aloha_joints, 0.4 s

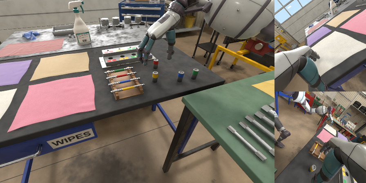R joints 124 58 -72 96 121 -85 -55, 709 -252 984, 0 0 -100, -10 100 0, 99, tips 22 -2 153, 30 117 155, 6 118 154. L joints 34 60 32 117 64 -90 9, 598 579 891, 0 0 -100, -100 0 0, 119, tips 21 13 152, 30 -130 154, 6 -130 154. Torso joints 276. Base. Head -17 41. Camera 259 -25 1233, 72 -22 -66, -30 -96 0
[0.598, 1.043, 0.551, 2.033, 1.123, -1.579, 0.150, 1.00, 0.021, 0.013, 0.152, 0.030, -0.130, 0.154, 0.006, -0.130, 0.154, 2.168, 1.008, -1.260, 1.669, 2.120, -1.482, -0.955, 0.83, 0.022, -0.002, 0.153, 0.030, 0.117, 0.155, 0.006, 0.118, 0.154, 0.276, 0.000, 0.000, 0.000, -0.301, 0.719]

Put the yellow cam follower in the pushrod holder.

[0.598, 1.043, 0.551, 2.034, 1.123, -1.579, 0.150, 1.00, 0.021, 0.013, 0.152, 0.030, -0.130, 0.154, 0.006, -0.130, 0.154, 2.144, 1.015, -1.260, 1.678, 2.108, -1.465, -0.966, 0.56, 0.022, 0.016, 0.153, 0.030, 0.100, 0.155, 0.006, 0.100, 0.154, 0.276, 0.000, 0.000, 0.000, -0.300, 0.720]
